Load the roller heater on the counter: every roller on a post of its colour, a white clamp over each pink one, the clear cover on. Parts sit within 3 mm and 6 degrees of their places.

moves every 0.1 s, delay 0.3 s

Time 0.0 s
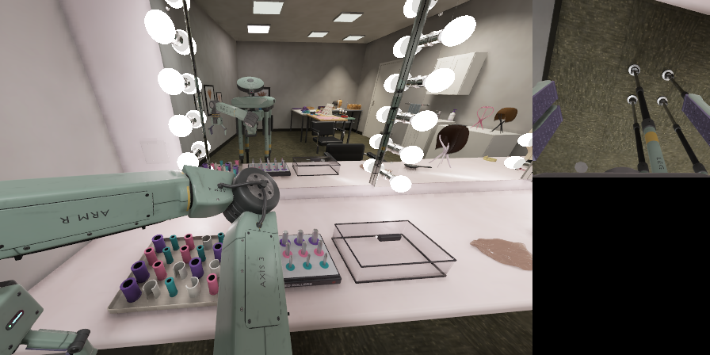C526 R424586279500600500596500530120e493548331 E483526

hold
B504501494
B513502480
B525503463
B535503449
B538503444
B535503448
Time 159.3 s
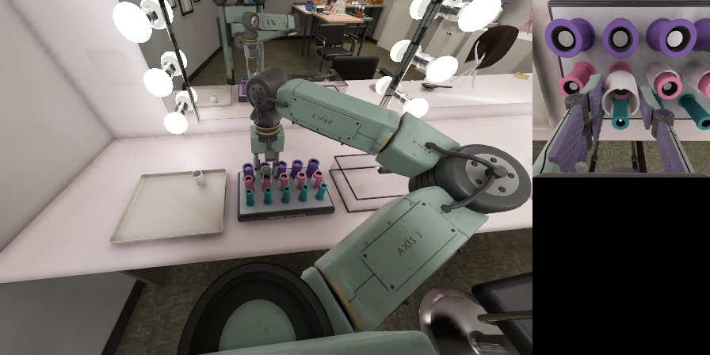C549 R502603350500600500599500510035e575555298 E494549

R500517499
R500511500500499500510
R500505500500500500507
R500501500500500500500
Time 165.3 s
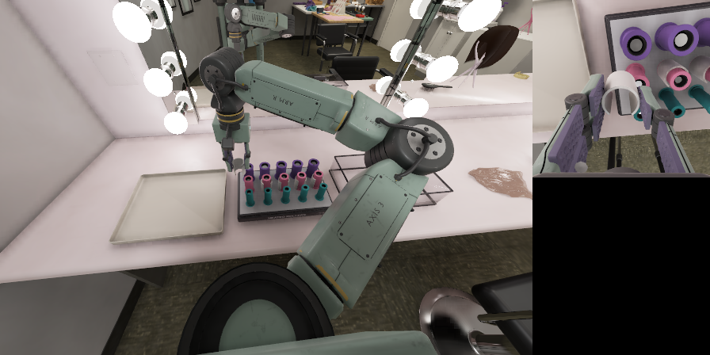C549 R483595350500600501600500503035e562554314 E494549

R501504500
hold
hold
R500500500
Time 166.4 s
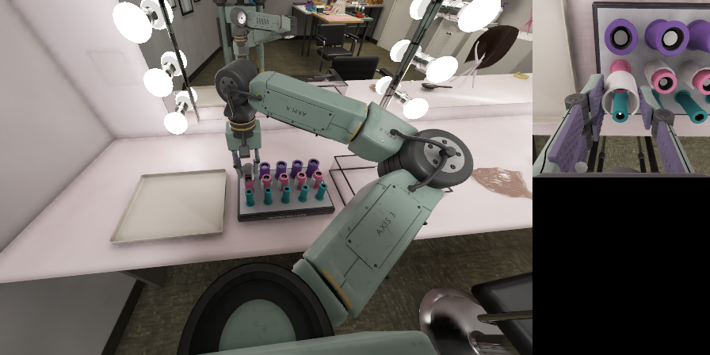C549 R487599348500600500599500511035e567556310 E494549

hold
R500501500
hold
hold
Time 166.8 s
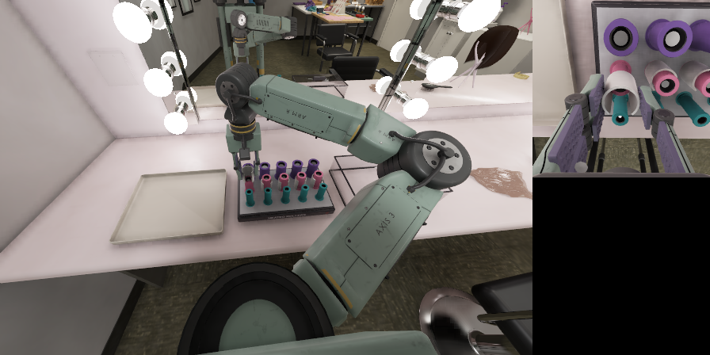C549 R487601348500600500599500511035e567557310 E494549

R500504500
R500508500
R500514500
R500520500
R500523500
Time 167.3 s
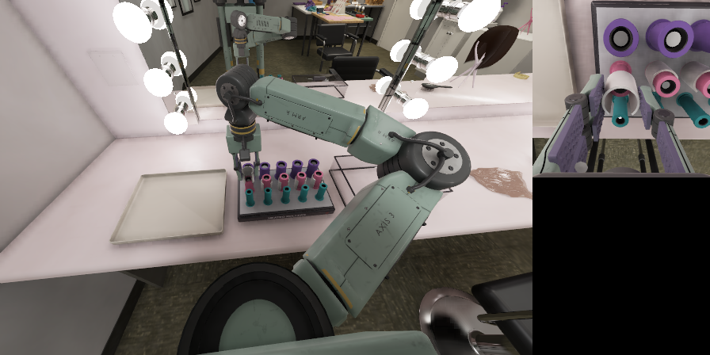C549 R487602348500600500599500511035e567557310 E494549

R500522500
R500518500
R500511500500500500510
R500505500500500500507
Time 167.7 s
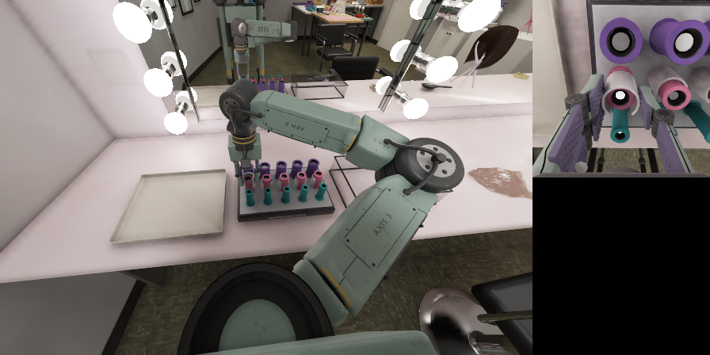C549 R487610348500600500599500511035e568561310 E494549

hold
hold
hold
hold
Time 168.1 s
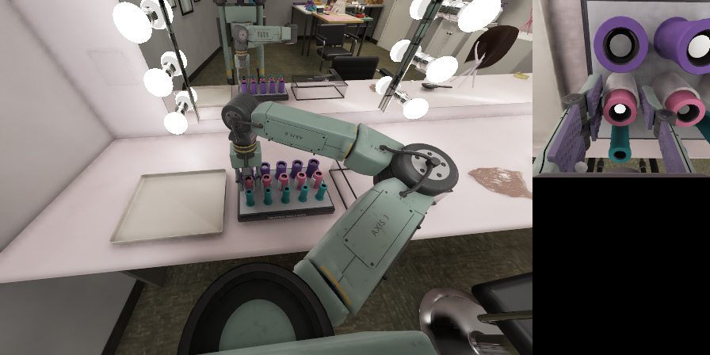C549 R487615348500600500599500511042e569564310 E494549

R500494500
R500486500
R500475500
R502468501501501500500
R514468502500508500500
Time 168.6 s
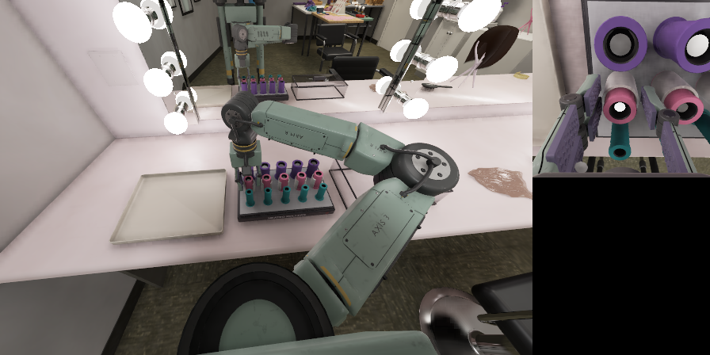C549 R487613348500600500599500511043e569564310 E494549

R529473503500515500489
R542484504500518500500
R549494504500519500500e521490462
R551500505499519500500e518484459
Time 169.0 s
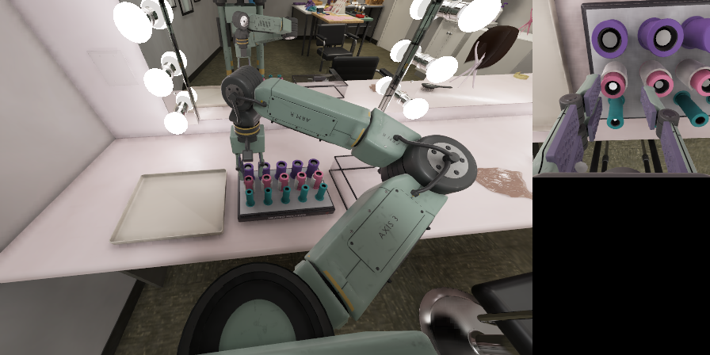C549 R492600349500600500600500503043e569558308 E494549

R552500505500519500500e515490463
R553500505500519499500
R551500505500519499500
R552500506500519499500
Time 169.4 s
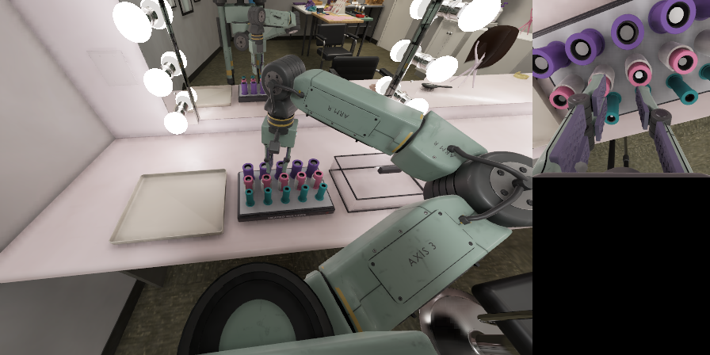C549 R513598351499600500597500475032e577553293 E494549

R551500505500518500500
R553501505500519500500
R552501505500520499500
R551500506500519499500
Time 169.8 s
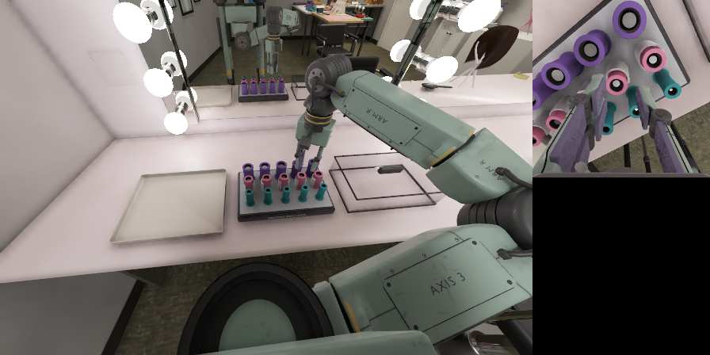C549 R536598354500600500586500448032e583554280 E494549

R551500506500518499500
R552500505500519499500
R552500505500520499500
R551500505501519500500
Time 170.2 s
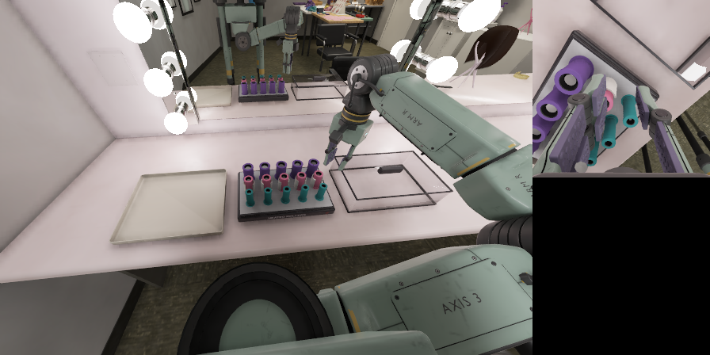C549 R559598356499600500567500426032e585555272 E494549

R552500506501519500500
R551500506500519499500
R550500506500519499500
R546503505500517499500
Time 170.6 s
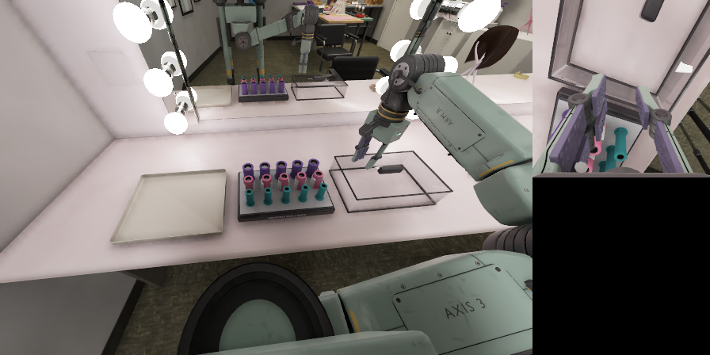C549 R582598358499600500542501409032e586556270 E494549

R541506504500515499500
R525508504501508499500
R513509503501503499500
R504506501
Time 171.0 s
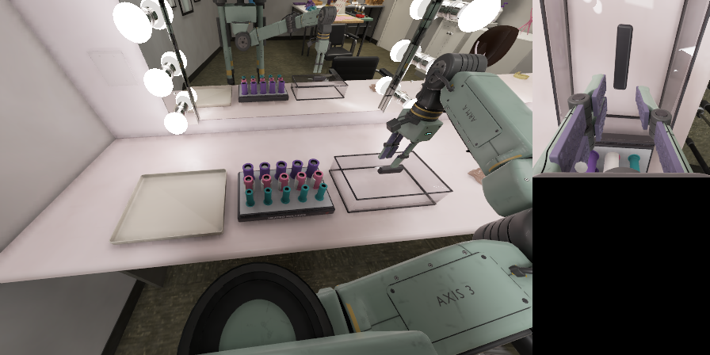C549 R603599360499600499516500401032e585556274 E494549

R500502501500500499500
hold
hold
R499504500
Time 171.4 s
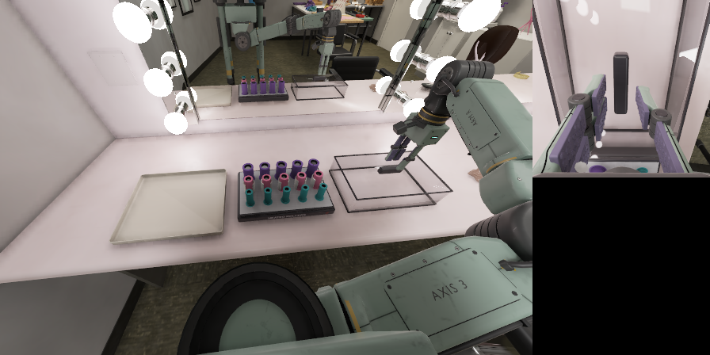C549 R608602361499600500511500401032e585558275 E494549

R499508500
R499514500
R499518500
R500515499
